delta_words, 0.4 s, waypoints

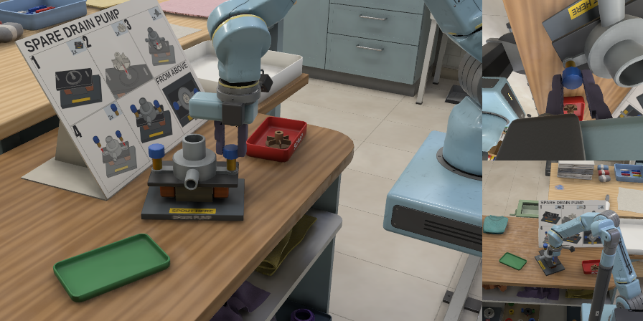R -2 440 900, 0 100 0, -97 0 25, 25. Camera 547, 0 46 89, 100 -1 0

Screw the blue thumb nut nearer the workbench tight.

R left 7 near 9 cw 50 close 25
